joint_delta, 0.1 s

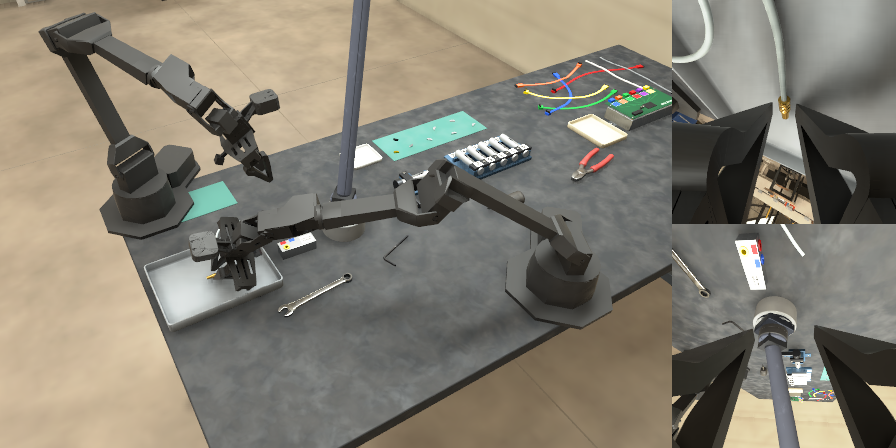R joints 74 -20 123 25 58 -68, 74 -146 186, -26 43 -87, -76 -65 -9, 46. L joints 74 58 43 13 42 19, 227 -214 22, 2 -62 -78, 75 53 -40, 18. Camera 908 237 863, -71 -20 -67, -27 96 0

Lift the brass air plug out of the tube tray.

L500500504501494498482
